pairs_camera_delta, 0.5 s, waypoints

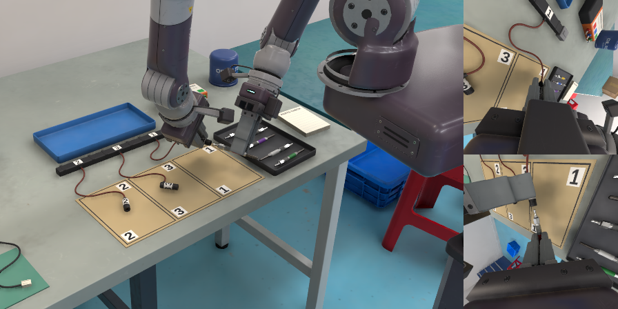R 16 -12 1179, -35 94 1, 34 12 93, 7. L -68 -33 1204, 19 36 91, 40 -88 26, 11. Camera 686, 4 -84 -54

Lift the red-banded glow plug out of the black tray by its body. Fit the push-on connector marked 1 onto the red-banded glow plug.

R: position x=+0 y=+0 z=+0 grip=-7 | L: position x=+4 y=+1 z=-1 rotation rx=+0.4 ry=-0.6 rz=+0.1 grip=-11
